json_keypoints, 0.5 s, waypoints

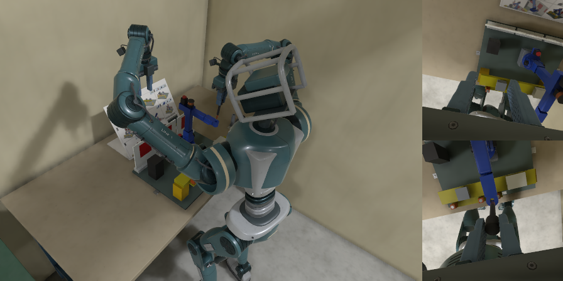R 280 -27 440, 9 2 -100, 25 -97 0, 19. L 441 230 488, 0 0 -100, 25 -97 0, 44. Base. Camera -382 635 1029, 55 -52 -65, -63 -77 9
{"right": {"points": [269.7, -30.5, 559.8, 275.1, -8.7, 440.3, 284.8, -46.3, 440.2]}, "left": {"points": [441.2, 229.4, 607.5, 448.7, 198.7, 487.4, 432.8, 261.2, 487.7]}, "base": [0.0, 0.0, 0.000]}

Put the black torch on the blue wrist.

{"right": {"points": [270.8, -32.1, 549.3, 276.0, -10.4, 430.1, 284.7, -44.3, 429.5]}, "left": {"points": [440.3, 229.4, 607.2, 448.7, 198.8, 487.1, 432.9, 261.3, 487.3]}, "base": [0.0, 0.1, 0.000]}
